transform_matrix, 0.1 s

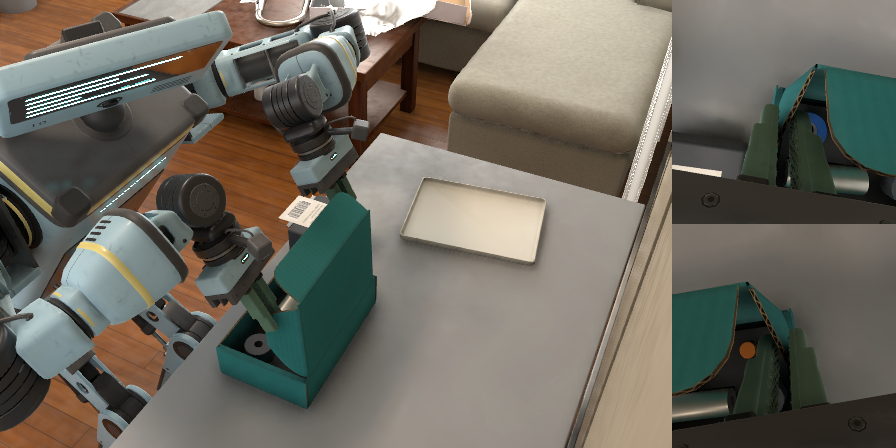R 540 -133 185, 49 3 -87, 8 -100 1, 10. L 539 117 190, 48 -1 -88, -4 -100 -1, 10. Base. Camera 957 -693 949, -37 67 -65, 88 47 -2
right matrix: 0.870 0.077 0.488 0.540 0.071 -0.997 0.032 -0.133 0.489 0.006 -0.872 0.185; gripper: 0.010
left matrix: 0.875 -0.038 0.483 0.539 -0.036 -0.999 -0.014 0.117 0.484 -0.005 -0.875 0.190; gripper: 0.010
base: 0.000 0.000 0.000

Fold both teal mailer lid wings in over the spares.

right matrix: 0.776 0.448 0.444 0.546 0.397 -0.894 0.208 -0.143 0.490 0.015 -0.872 0.185; gripper: 0.018
left matrix: 0.792 -0.413 0.449 0.543 -0.367 -0.910 -0.190 0.127 0.487 -0.014 -0.873 0.189; gripper: 0.016
